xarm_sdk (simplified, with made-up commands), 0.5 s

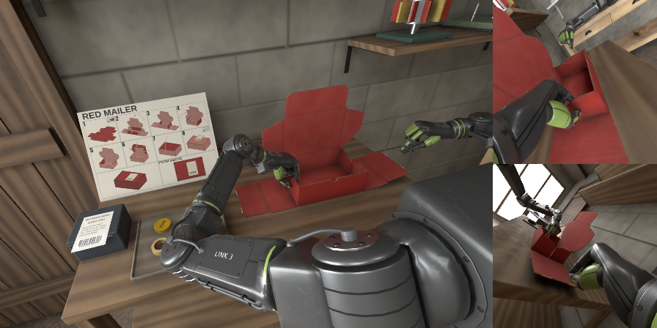R 470 -307 914, 22 64 -74, 23 70 68, 0, tips 15 41 124, 16 53 126, 6 43 74, -10 40 66, -21 39 59. L 472 98 881, -8 -27 -96, -16 95 -26, 0, tips 16 -42 122, 18 -54 124, 7 -45 62, -10 -43 56, -22 -42 51. Base. Camera -64 351 1379, 80 -17 -57, -26 -96 -8
right.set_servo_cartesian([469.9, -306.7, 913.6, 137.4, 0.1, 161.5])
right.set_gripper_position(0)
right.move_thumb(14.9, 40.8, 124.4)
right.move_index(16.4, 52.7, 125.8)
right.move_middle(5.8, 43.4, 74.0)
right.move_ring(-9.9, 40.2, 66.1)
right.move_little(-20.9, 39.1, 59.3)
left.set_servo_cartesian([472.5, 98.1, 881.0, -165.1, -6.8, -172.4])
left.set_gripper_position(0)
left.move_thumb(15.8, -41.9, 122.1)
left.move_index(18.0, -53.9, 124.2)
left.move_middle(6.5, -44.8, 62.2)
left.move_ring(-9.9, -43.4, 56.0)
left.move_little(-21.9, -42.0, 50.6)
base.move(0.0, 0.0, 0.0)

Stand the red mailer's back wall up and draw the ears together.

right.set_servo_cartesian([470.9, -316.3, 864.6, 134.8, -0.3, 161.6])
right.move_thumb(15.9, 45.8, 122.4)
right.move_index(17.4, 47.6, 123.8)
right.move_middle(6.5, 43.5, 68.7)
right.move_ring(-9.8, 40.1, 60.9)
right.move_little(-21.1, 40.2, 54.8)
left.set_servo_cartesian([471.1, 98.1, 873.2, -165.7, -6.7, -172.4])
left.move_thumb(17.4, -54.1, 117.4)
left.move_index(19.5, -38.0, 118.1)
left.move_ring(-10.1, -42.7, 55.8)
left.move_little(-21.5, -42.1, 50.6)
